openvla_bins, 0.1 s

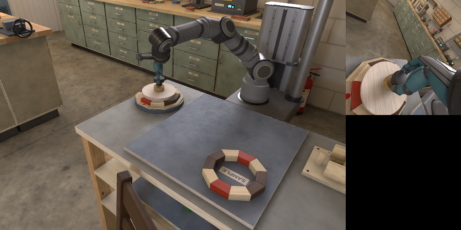R -58 -151 1013, -2 84 55, -1 -55 84, 39, tips 13 11 105, 17 63 105, 3 63 105. Base. Camera 535, 1 -84 -55

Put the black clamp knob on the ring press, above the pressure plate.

128 128 128 130 93 106 133 128 127 128 128 129 128 128 128 128 128 128 128
